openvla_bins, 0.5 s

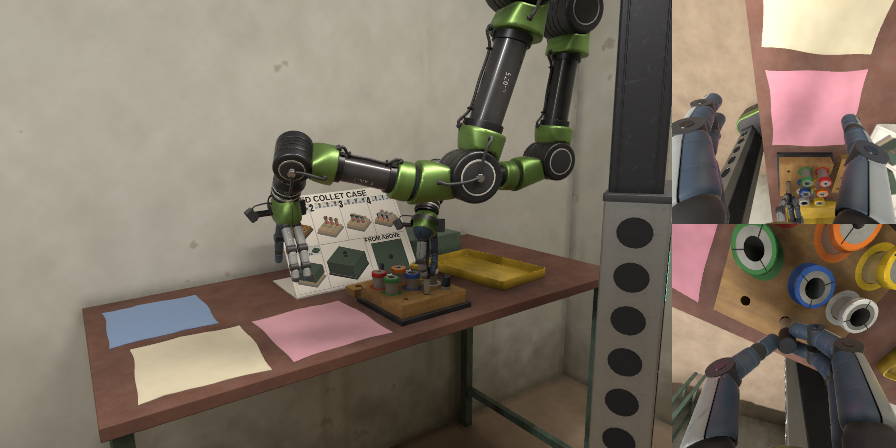R 223 116 1219, 5 98 21, 44 -20 87, 10, tips 0 -13 144, 12 14 146, -12 14 146. L -97 84 1017, 4 98 20, -40 -16 90, 126, tips 0 75 145, 12 -74 147, -12 -74 147. Base. Camera 474, -4 -98 -20

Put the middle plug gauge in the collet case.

128 137 130 128 128 128 0 128 128 128 128 128 128 128 128 128 128 128 128 128 128 128 255 128 128 128 128 128 128 128 128 128 128 128 128
